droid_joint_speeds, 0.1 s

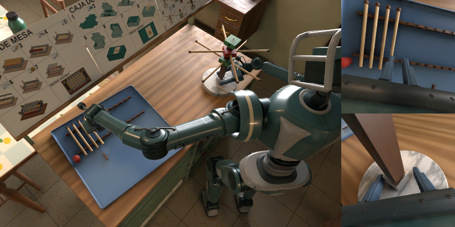R joints 51 13 -68 70 98 -45 -59, 497 119 860, 3 85 -52, 100 -4 0, 67. L joints 77 110 -100 68 -71 55 -16, 200 771 913, 25 14 -96, 52 -86 1, 20. Torso joints 413. Base. Camera -382 544 1916, 53 -10 -84, -11 -99 4

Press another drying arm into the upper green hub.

[0.01, 0.01, 0.00, 0.02, 0.00, -0.01, 0.03, 0.40, 0.06, -0.27, -0.30, -0.39, 0.26, -0.16, -0.13, 0.82, -0.009, 0.000, 0.000, 0.00]
